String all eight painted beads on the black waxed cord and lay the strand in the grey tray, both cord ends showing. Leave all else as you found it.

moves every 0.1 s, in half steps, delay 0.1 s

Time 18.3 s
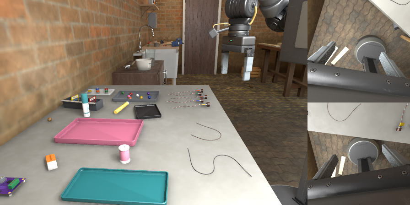C519 R567538429500600500473500596110e580427477 L594540348500600500473500596110e635460305

hold
B504500502
B516500508
B531500515
B544501521
L491506495 B553501526
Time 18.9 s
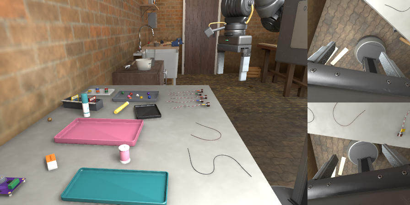C519 R560537423499600500471500596110e573427473 L589540344499600500470500596110e631460303

B557501527
B556501527
B550501525
B541501521
B527501513
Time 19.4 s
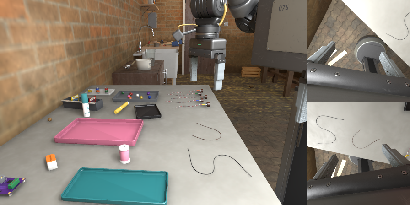C519 R534538402500600500461500592110e544427454 L572541326500600500461500592110e619460290

L504498502 B512500505
hold
hold
hold
hold
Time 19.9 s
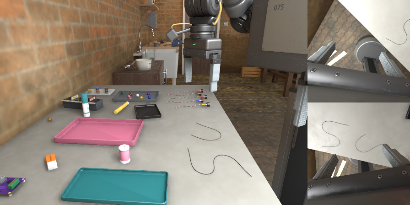C519 R531537399500600500460500592110e537427448 L570540323500600500460500591110e616460286

hold
hold
hold
R493500517 L496500507
R480504530 L487506511500500500480e484490510
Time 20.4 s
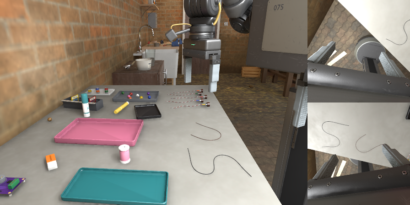C519 R531538399500600500460500592110e537427448 L569540323500600500460500591110e616460286

R466508548 L479510518e475480518
R458510564500506500500e454514562 L474512525500502500500e470478523
R452508574500538500500e431534586 L472512528500514500500e464478526
R450510575498572499500e425546596 L471512530500526500500e463478528
R448510574498590499500e429554601 L469512529500532500500e462488525
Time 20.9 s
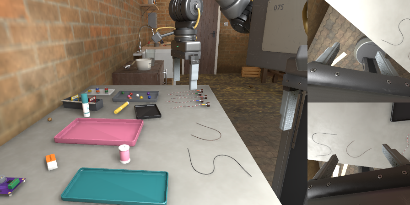C519 R520540414500600499478501598110e527430462 L563543328500600500466500594090e609456291

R450510573497594496500e439558604 L470514527500532500500e463500524
R453510573497596496500e454554602 L471516525500532500500e464504522
R452512574496596495500e472540598 L473514526500534500500
R450510575494596495500 L472514528502534501500
R451508572495594493500e487540595 L471514530501532503500
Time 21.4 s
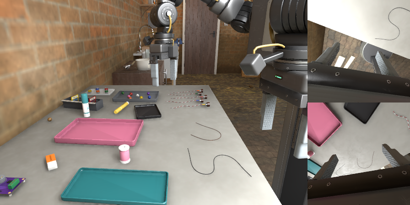C519 R506543433502600495562503578110e512444490 L555547336501600500497500600090e598455298

R451510572494594490500e489550594 L470514527499532502500
R451512572494594490500e498546596 L470514527500534500500
R452510574493594487500e506540589 L470514527500534500500
R454510575494594486500e512534585 L472514528500534500500
R459508578493594483500e517532581 L472514528500534500500e467516524
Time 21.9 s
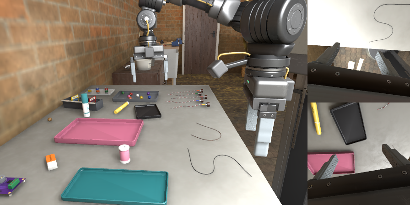C519 R493545453504599486600496502110e511455515 L547551343500600500527500596090e589457304

R466510579494592481500 L470514527499532502500
R469510581495592479500 L470514527499532502500
R473510583494592477500 L472514528500534500500
R476510585495592475500 L472514528502534501500
R477508583498592474500 L470514527502532501500
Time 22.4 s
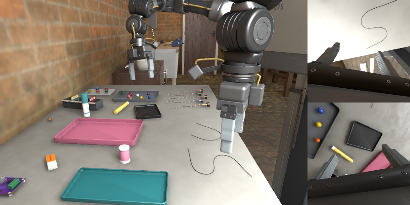C519 R484548475507597475564477427110e516465536 L539555350500600500556500583090e580460312

R477508583499596472500e531524552 L470516527500532500500
R475510582498594470500e526522541 L471514525500532500500
R476510585499594468500e523524534 L470514527499534502500
R476510585501594467500e519520528 L470514527499534502500
R476510585502592465500 L472516528500532500500
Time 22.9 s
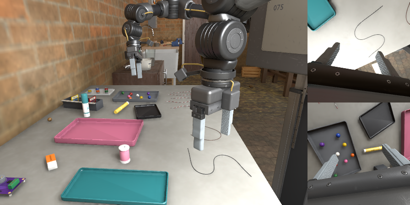C519 R478551497509594466476469408110e524472550 L530559358500600500579500562090e572462320

R476510585504590466500 L473516526500532500500
R476510585504586466500 L473518526500534500500
R477508583504582466500e496500495 L474522525500534500500
R480508573506568471500e489498487 L480524517502528501500
R481506562508554477500 L487524511501522503500
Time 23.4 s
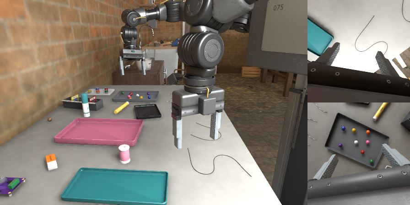C519 R472553518510592462414489450110e526476552 L524564364501600500593499538090e566465330

R488506545505530487500 L494520503499512502500
R491502529502510496500 L496514503
R496502516 L499506502
hold
hold
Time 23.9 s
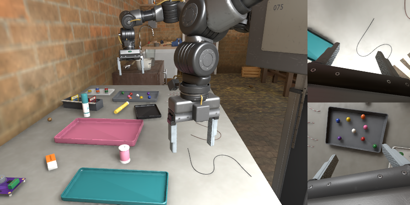C519 R468554529510592462403500474110e522476549 L522568366500600500596500528090e564468332

R501498498 L501500498
hold
hold
R506514488501502498460 L501516494500500500460
R513530471501502498460 L502530488500500500460
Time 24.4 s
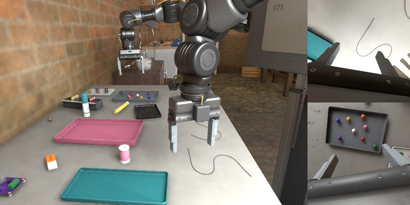C519 R468555529510592462403500474110e522476549 L522569366500600500596500528090e564468332

R520548452502502501460 L502536483500500500460
R522558440504504502460 L501536485502500501460e498520495
R524558440505506503460 L503538490500500500460
R522550448505504503460 L500534496500500500468
R519540460504504502473 L501530498
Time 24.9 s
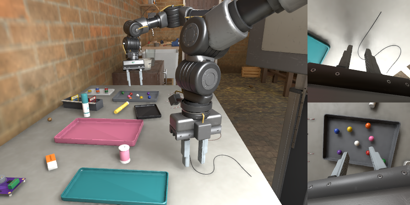C519 R474568515508594465403500477043e526482554 L522578362500600500596500528024e563474331

R510526472 L500520500
R506512485
hold
hold
hold
hold
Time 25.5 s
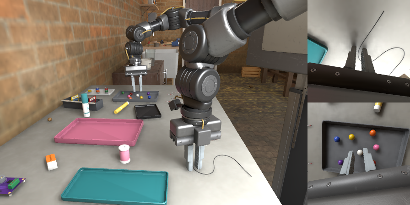C519 R476573511507594466402500479023e526485554 L522581362500600500596500528013e563477331

R497514501 L500506500
R495526504 L500502500
R498528504
R499520502
R500510500
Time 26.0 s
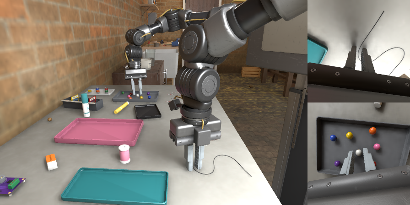C519 R476578511507594466402500479023e525487553 L522581362500600500596500528013e563477331

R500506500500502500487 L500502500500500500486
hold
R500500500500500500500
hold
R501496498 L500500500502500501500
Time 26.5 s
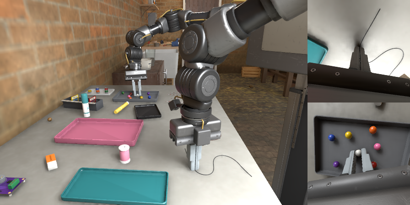C519 R476579511507594466402500479015e525487553 L522581362500600500596500528000e563477331

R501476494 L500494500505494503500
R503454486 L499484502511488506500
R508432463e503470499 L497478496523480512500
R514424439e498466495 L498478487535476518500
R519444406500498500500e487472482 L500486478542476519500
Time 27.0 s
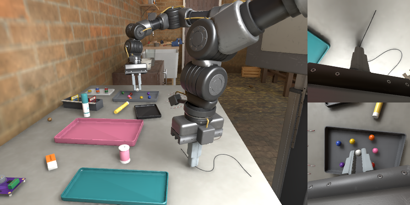C519 R476570508507594466402500479015e526484554 L522578363495600508593502536000e567477324

R523474381e472486467 L500496473541476517500
R523494374500498500500 L499502477528482510500
R522502376 L499504484514490503500
R523504374498498499500
R524500375 L501500498502498501500
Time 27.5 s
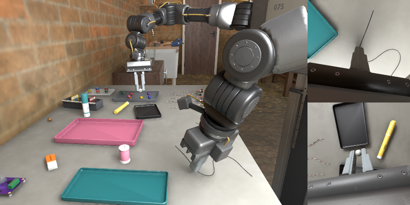C519 R483563475507594467402500478015e518480544 L522577357480592533585500553000e582484303

R525498373498498499500e456494421
R525498373500498500500e458490413
R524498372
R524500375500498500500
R524500375
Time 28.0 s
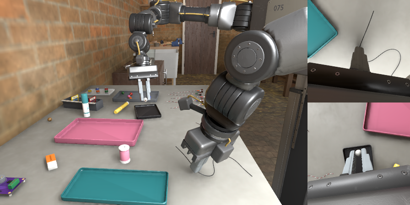C519 R489563444508594467403500476015e507479521 L522577357479592534585500553000e583484302

R524500375497498501500
R525500373e483500390
R524498375500498500500e490494384
R525500373
R524500377500498500500
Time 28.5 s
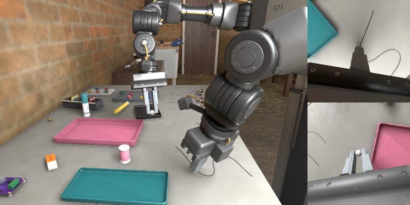C519 R496563411509594467403500475015e501480491 L522577357479592534585500553000e582484302

R521506391499498502500
R517510412
R511520445
R506526471
R502520492
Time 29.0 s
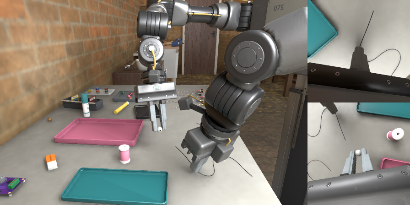C519 R502566384509594467404500473015e504483466 L522577357479592534585500553000e582484302

hold
hold
hold
R522514509490490497500e491510529
R543528518480482492500
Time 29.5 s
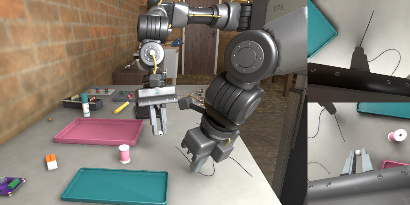C519 R502568383509594466404500473015e504485465 L522577357479592534585500553000e582484302

R543532513475480492500
R530528502477482492500 L499500502498500499500
R516516495485488494500 L500500500
hold
hold
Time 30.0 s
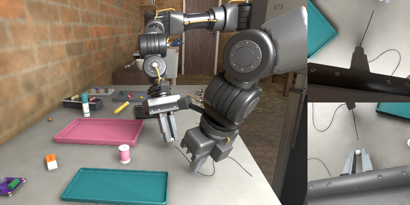C519 R510575385520586453409500459015e502494476 L522577357479592533585500553000e582484303

hold
R501500498504500502500
R502502496507500504500
R503502490513500505500
R502502488517500507500
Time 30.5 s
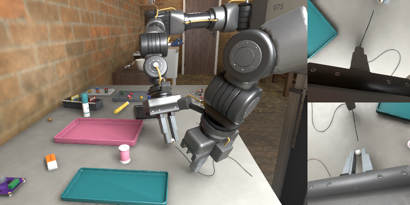C519 R510575384519588456409500459015e502493474 L522577357479592533585500553000e582484303

R503502486517500507500
R502502488516500508500
R500502491514500507500
R501500494509500505500
R500498496505500503500
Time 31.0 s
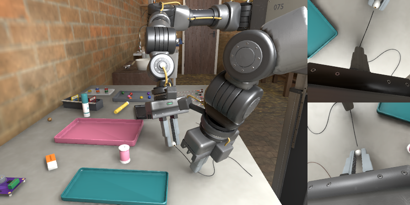C519 R511575381514594468409500459015e505489461 L522577357479592533585500553000e582484303

hold
hold
hold
R503502495
R504502488
R506500485
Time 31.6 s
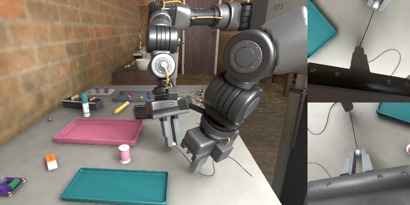C519 R511575381513595470409500459015e506488459 L522577357479592533585500553000e582484303

R507500486 L500500500
R507504486 L500502500497500496500
R509508482 L500504500494500495500
R508510480 L500506500492500494500
R508510480 L500506500493502492500
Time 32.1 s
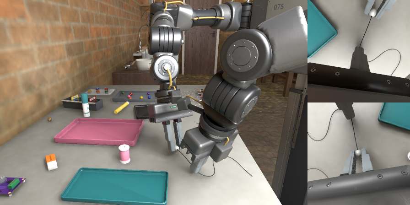C519 R513576376513595470409500459015e508489455 L522578357481593531585499553000e581483304

R510510480502502501500 L500506500493502492500
R510510480 L500506500492500494500
R510508480 L501508498492500494500
R509506482 L500506500493500492500
R506504489
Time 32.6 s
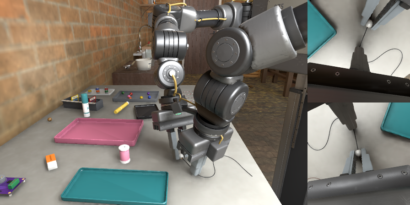C519 R515579371513595471408500460015e510492449 L522579356488596525585497553000e576482309

hold
hold
hold
R500498500500500500510
R500500500500500500507
hold
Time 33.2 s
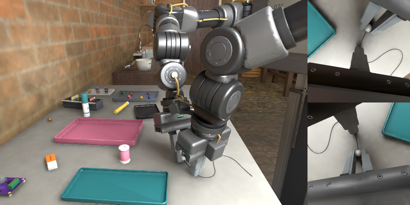C519 R516580369512595471408500460015e511492447 L522580356490597523585496553000e575482311

R500500500
hold
hold
R499486502
R498462504
R494438520e490450524
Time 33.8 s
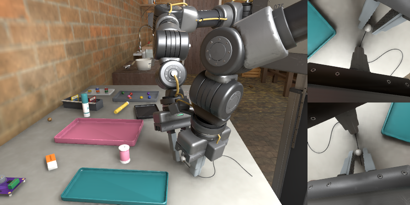C519 R516578369512595471408500460022e511491447 L522580356490597523585496553000e575482311

R487422543501504498500 L502500501
R475432575501508498500
R463462605501510498500
R455488625501514498500 L499500502496500498500
R453500629501514498500e476494628 L499502502490500497500
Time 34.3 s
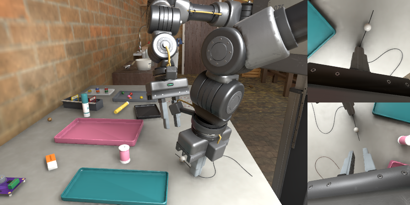C519 R509563387511595470406500466022e505480464 L522580356490597523585496553000e575482311

R453502629501516498500e486492626 L500500500487500495500
R457500626500516500500 L500500500487500495500
R456500628500516500500 L501500498485500494500
R454500627499514502500 L500502500485500494500
R454500627497514501500 L500502500486500493500e479484536
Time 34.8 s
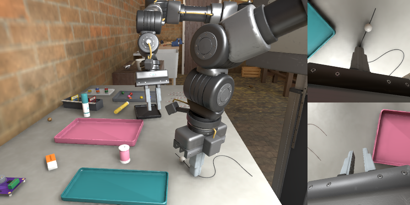C519 R497563421507595469402500480022e502480498 L522580356495599511585498553000e570480317

R454500627497516501500e530498619 L500500500488500494500
R454500627499516502500 L500498500488500496500
R455498625499516502500
R455500625497516501500
R456500624496516503500
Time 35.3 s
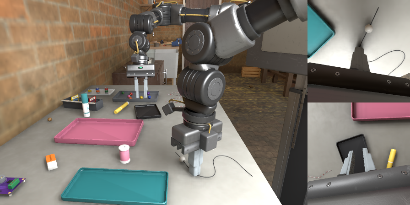C519 R485563452501594466400498493022e510481529 L522580356498600503585500553000e566478325

R454500627497516501500e548502577
R454498627497514501500e545500564
R455500625497514501500e542504553
R456502624498514499500e534506543
R460512612499514497500e523506530
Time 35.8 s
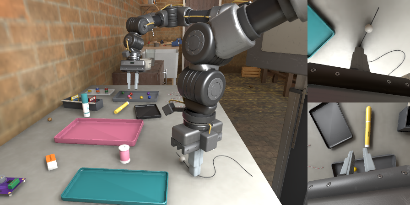C519 R473563486496593463400498506022e522482549 L522580356498600503585500553000e566478325

R469532590499514497500
R480546560501510498500
R489544530
R495532509
R499514502
